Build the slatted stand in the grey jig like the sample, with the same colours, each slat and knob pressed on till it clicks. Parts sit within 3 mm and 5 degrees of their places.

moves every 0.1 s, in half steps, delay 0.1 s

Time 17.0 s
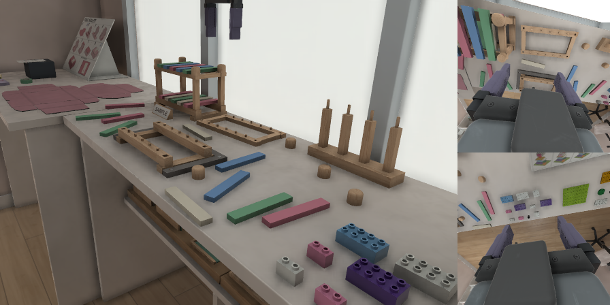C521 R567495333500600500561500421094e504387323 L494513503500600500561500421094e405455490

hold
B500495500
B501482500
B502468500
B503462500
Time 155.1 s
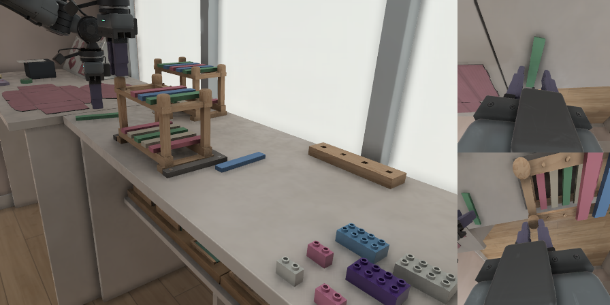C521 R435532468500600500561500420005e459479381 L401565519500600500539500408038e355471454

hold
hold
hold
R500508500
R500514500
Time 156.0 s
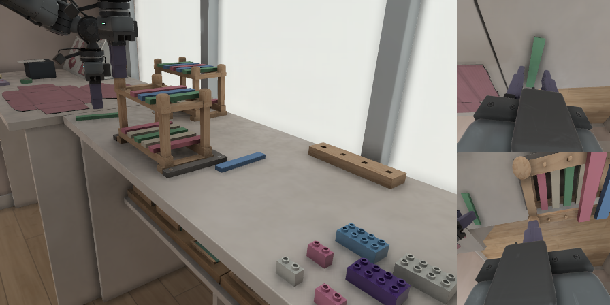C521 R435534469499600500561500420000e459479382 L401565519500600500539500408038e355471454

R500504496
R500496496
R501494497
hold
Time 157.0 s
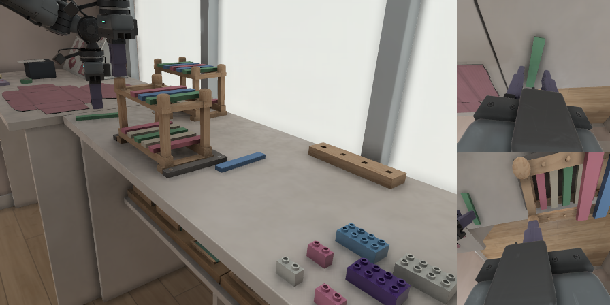C521 R435533468500600500561500420000e459479381 L401567519500600500539500408038e355472455

L500540500
L500526500
L498514501
hold
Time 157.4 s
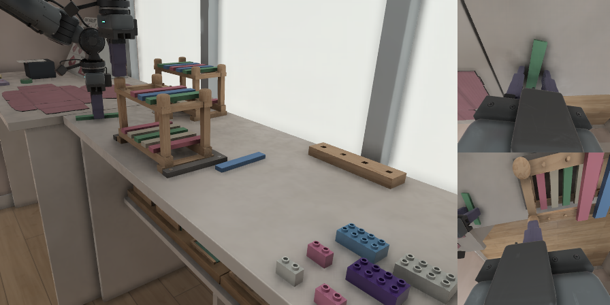C521 R435533468500600500561500420000e459479381 L401573519500600500539500408038e355472459

hold
L500498500500500500462
hold
hold
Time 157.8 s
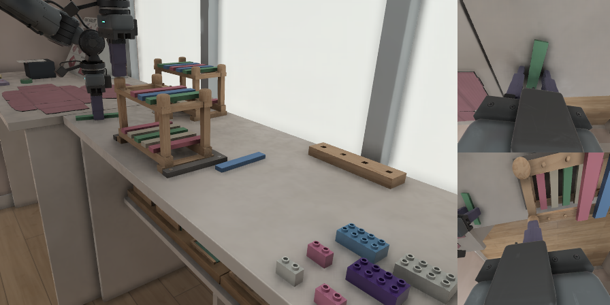C521 R435533468500600500561500420000e459479381 L401573520500600500539500408038e355472459

hold
hold
hold
R504498498 L502496499
R518488491 L501474497
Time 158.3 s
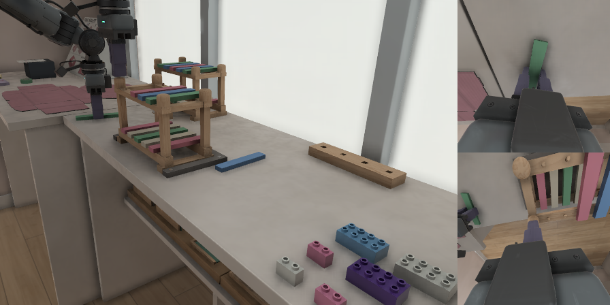C521 R435533468500600500561500420000e459479381 L401573520500600500539500408021e355472459

R540478482500498500538 L506450493
R570484469 L522436476500496500500
R591494459 L541430457500494500500
R600500453499498498500 L553432444500492500500
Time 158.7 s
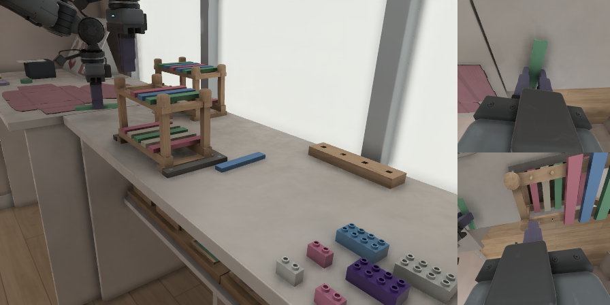C521 R446530464499600500561500421000e462479372 L404562516500600500541500409021e354470451

R600500455 L558436440500490500500
R599498457500498500500 L559438439500490500500
R601498457 L559438439500492500500
R601498457 L558438440498492501500
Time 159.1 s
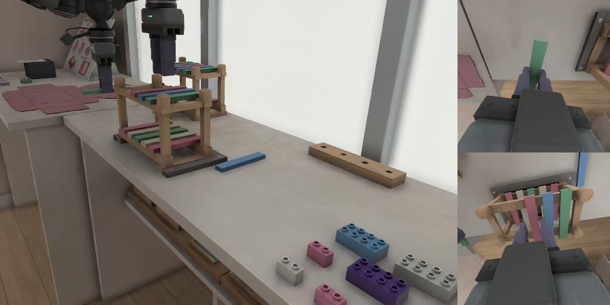C521 R469529453499600500562500422038e459478362 L417547503500600501547501412021e349467449

R601498457501498497500 L559438439497490499500
R601498457 L562438440499490498500
R599502456499498498500 L559442439500490500500
R594514462 L562454436500490500500
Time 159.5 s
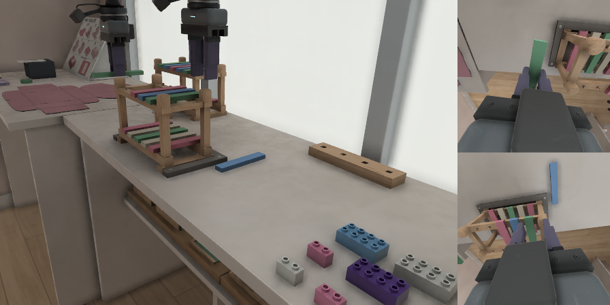C521 R494529442500600500564500423038e453478361 L432532487500600500554500416021e346468460

R584532463500498500500 L568472429498492501500
R555566476 L571490426498492501500
R522596491 L566506430499490498500
R506608498499500498500 L544526454
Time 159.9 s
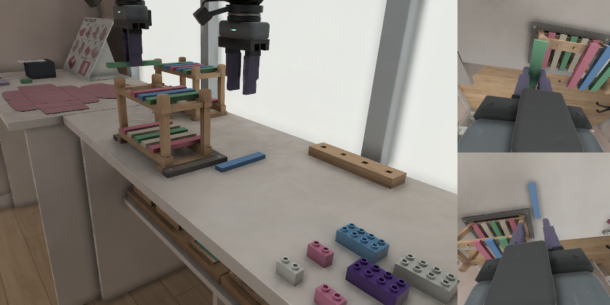C521 R506543436499600500564501423038e451478365 L446529472500600501560501420021e356474473

R500606500 L521542478
R498588501 L507538491
R499564503 L504524498
R498538501e513500505 L503512501
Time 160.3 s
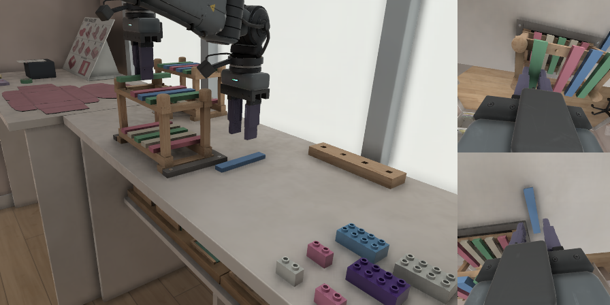C521 R506561436500600500564500423038e454479369 L449535469500600500561500420021e359475475

R500518500
hold
hold
R498500501
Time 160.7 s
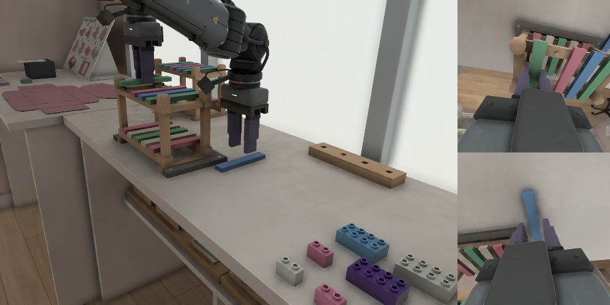C521 R506565437500600500564500423038e455479368 L449537469500600500561500420021e359475475

L500500500
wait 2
L498504501
L498506501
L498508501
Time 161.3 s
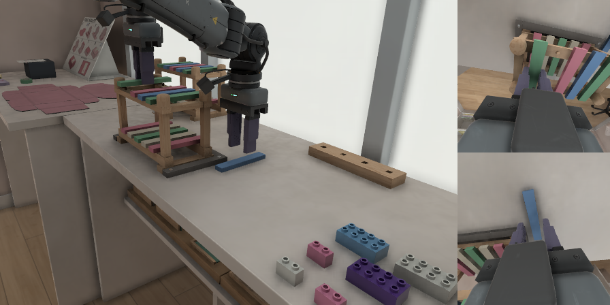C521 R506565437500600500564500423038e455479369 L449537469500600500560500420021e359475475

L500510500
L500512500
L500512500
L500512500
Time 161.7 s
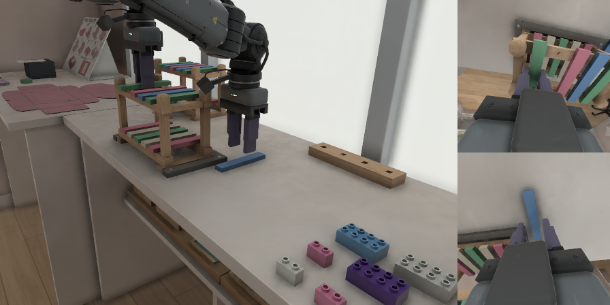C521 R506565437500600500564500423038e455478369 L449539469500600500561500420021e359475475

L500516500
hold
hold
R500522500 L497508499
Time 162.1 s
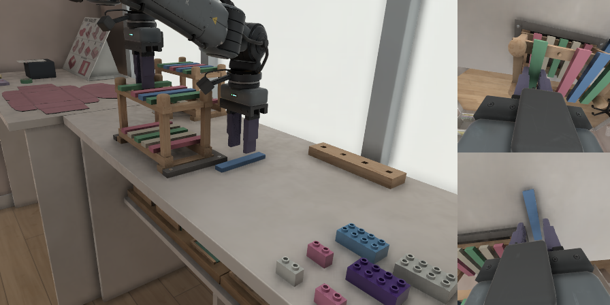C521 R506565437500600500564500423038e455478369 L449539469500600500560500420021e359475475

R501544497 L497504499
R500540500 L498502501
R500524500 L500502500
R500512500
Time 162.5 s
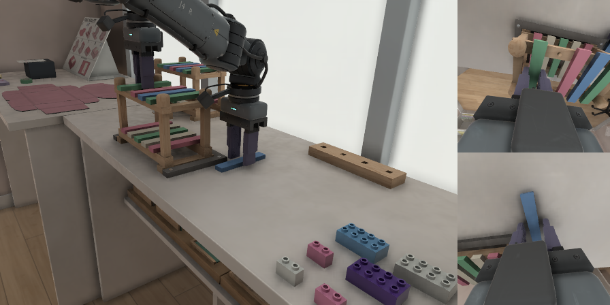C521 R506573437500600500564500423038e457479371 L449539469500600500561500420021e359475475

hold
hold
R500500500500500500462 L500502500500500500510
R500500500 L500502500500500500507
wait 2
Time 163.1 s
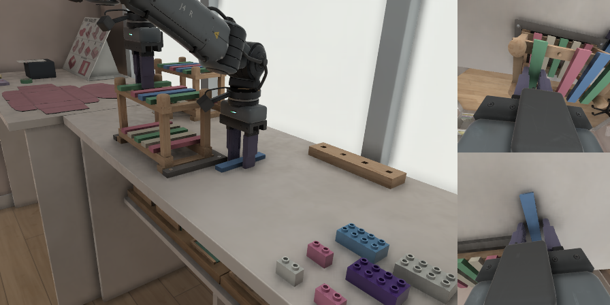C521 R506573436500600500564500423038e457479371 L449539469500600500561500420021e359475475

hold
hold
R500496500 L500496500
R500476500 L498478505
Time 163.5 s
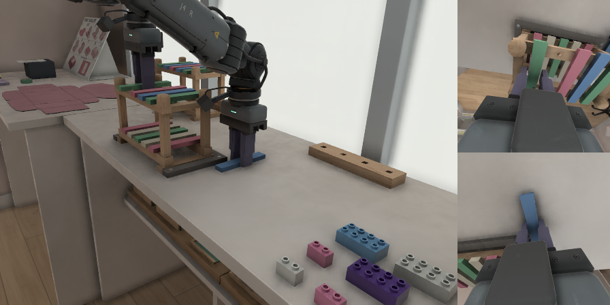C521 R506573437500600500564500423021e457479371 L449539469500600500561500420028e359475475

R500450500 L493462514
R500426500 L477468540
R500408500 L464486564500500500512
R497402499 L456502578
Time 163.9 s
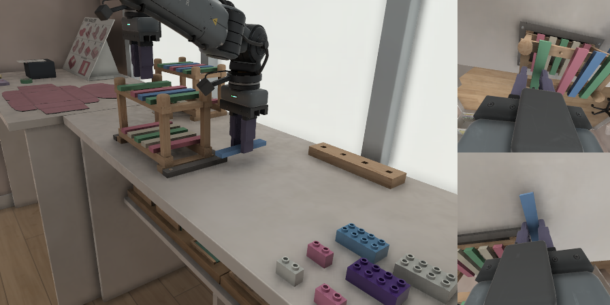C521 R506560436500600500564500423021e453478367 L446533475500600500560500420028e354473470

R500400500 L455514581
R499400503 L457520580
R493404505 L458520578
R473414513 L466522559501500502500
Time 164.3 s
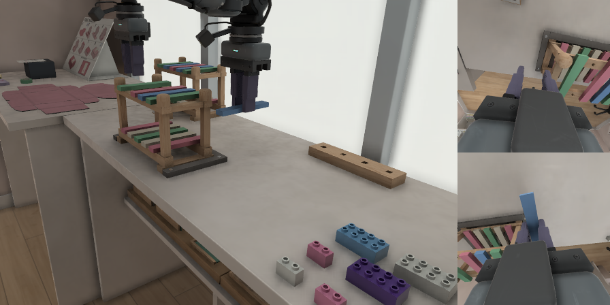C521 R506535437500600500564500423021e451478364 L435537495501600499560499420040e353471457

R450430525 L478524537
R428464536498502501500 L490520519
R416496543 L497514508
R412514543501502502500
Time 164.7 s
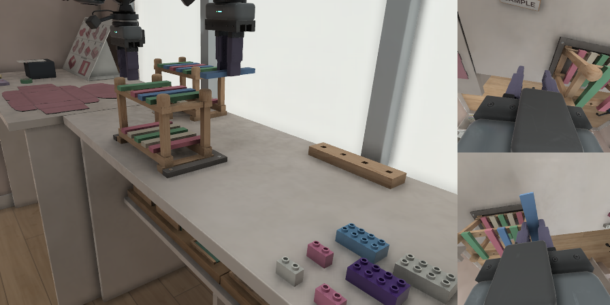C521 R494526443500600499564499423021e455478361 L432541500500600499561500420040e355471455

R410518543503504501500
R410518545
R412520544500502500500
R412520544
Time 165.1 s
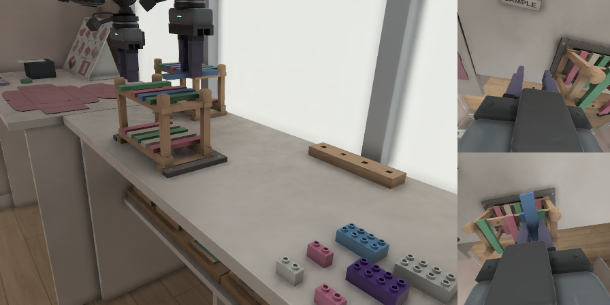C521 R471531454501600500562499421021e460478364 L432541500500600500561500420040e355471455

R416518543501502502500
R430514535501502502500
R450510525501502502500
R473512513
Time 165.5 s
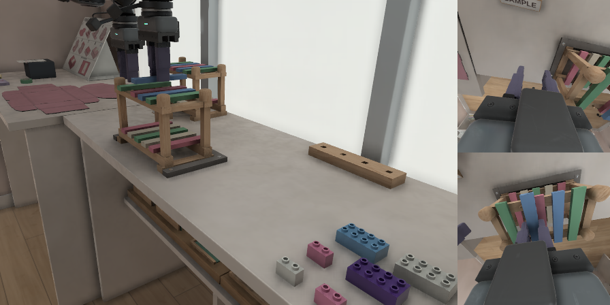C521 R456534461500600500561500420021e461479371 L432541500500600500561500420040e355471456

R491516504
R500510500
R502504499
hold
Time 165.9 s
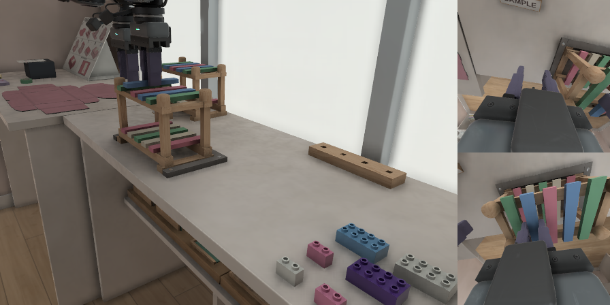C521 R455536462500600500560500420021e461479371 L432541500500600500561500420040e355471455

hold
hold
R500504500
R500508500
R500508500
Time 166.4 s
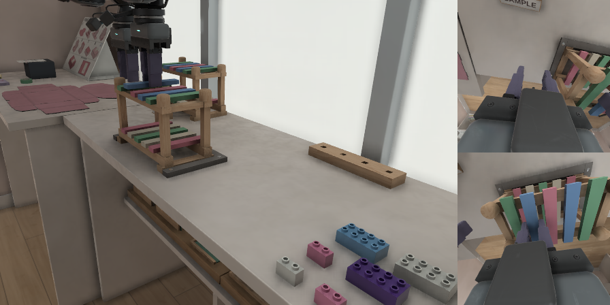C521 R455537462500600500561500420021e461479371 L432541500500600500561500420040e355471455

R500510500
R500512500
R502514499
R500512500
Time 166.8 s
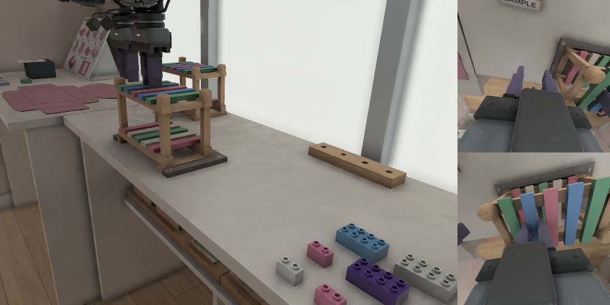C521 R455539462500600500561500420021e460479371 L432541500500600500561500420040e355471455

R499516498
hold
L500500500
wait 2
R501508497
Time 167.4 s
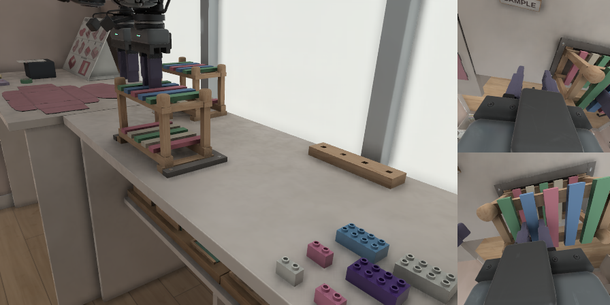C521 R455539462500600500560500420021e460479372 L432541500500600500561500420040e355471456

R501502497500500500510
R502502499500500500507
hold
hold
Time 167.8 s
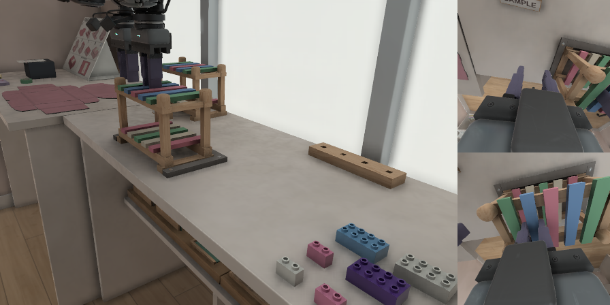C521 R455540462500600500560500420030e460479371 L432541500500600500561500420040e355471455

R499496498
R499472498
R503448492
R518446460
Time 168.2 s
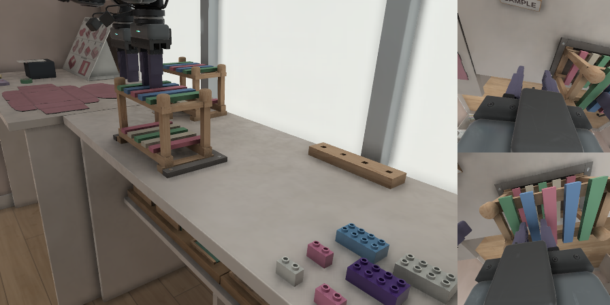C521 R456532460500600500561501420028e461479370 L432541500500600500561500420040e355471455

R531456427500500500512
R537466410
R536474414
R528484437
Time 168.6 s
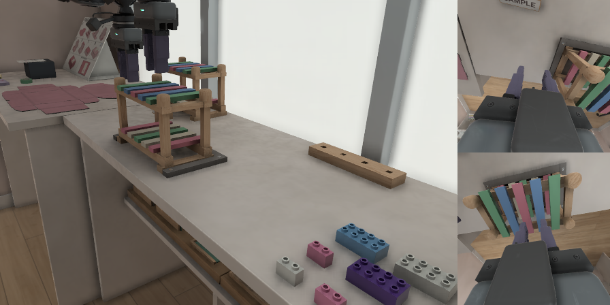C521 R463525443500600501561501420039e461476353 L432541500500600500561500420040e355471455

R518490460
R510496481
hold
hold
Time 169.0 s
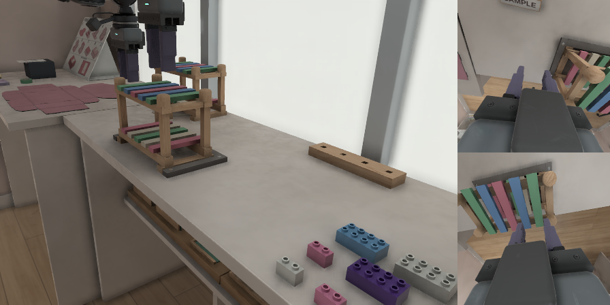C521 R465524438500600500561501420040e460474347 L432541500500600500561500420040e355471455

hold
hold
hold
hold
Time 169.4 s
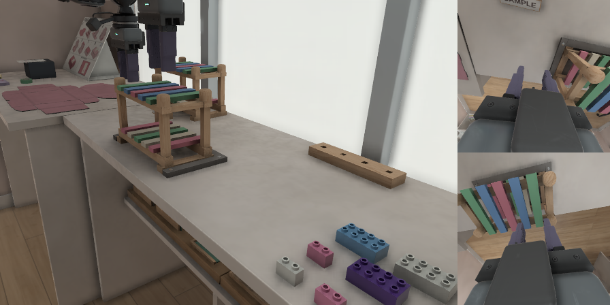C521 R465524438500600500561500420040e460474347 L432541500500600500561500420040e355471455

hold
hold
hold
hold
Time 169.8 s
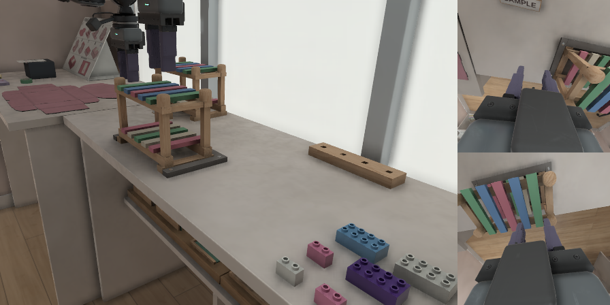C521 R465524438500600500561500420040e461474348 L432541500500600500561500420040e355471455

done
